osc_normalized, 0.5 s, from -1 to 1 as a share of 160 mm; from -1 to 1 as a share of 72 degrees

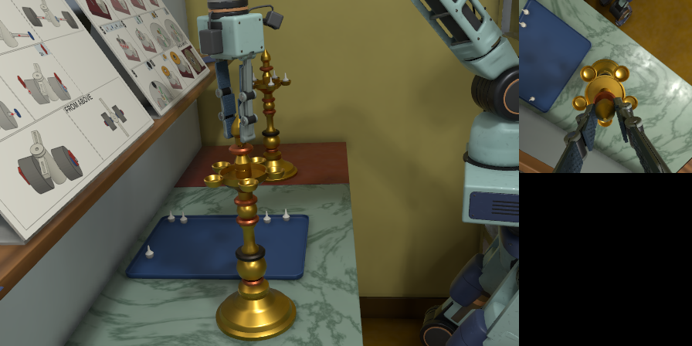R 463 374 379, 0 0 -100, -90 44 0, 29. Base. Camera 110 1185 630, 34 -87 -36, -94 -34 -7

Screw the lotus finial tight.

[0.002, 0.001, -0.001, 0.003, -0.001, -0.036, 0.42, 0.000, 0.000, 0.000]
